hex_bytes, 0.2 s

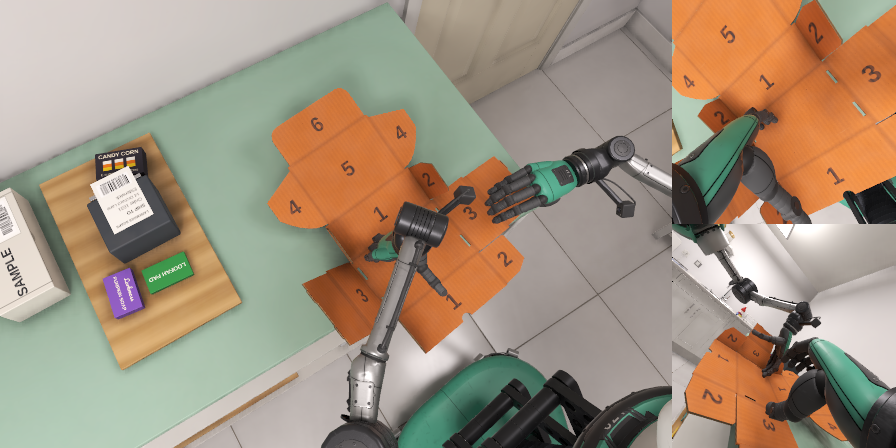R 332 877 349, -70 66 -26, -58 -74 -34, 65, tips 15 7 125, 21 87 125, 4 87 126, -13 87 122, -28 89 109. L 164 912 245, 35 82 -46, 51 -58 -64, 96, tips 15 32 111, 20 -122 113, 5 -128 110, -13 -126 109, -29 -121 88. Base. Camera 962, 2 94 35, 100 -2 0

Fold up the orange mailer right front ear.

9AF74A7C48468D483551C8008008008008008008008008008008008008008008008008008008008008000008008008008057F07F37F4801809800800800800800800800800800
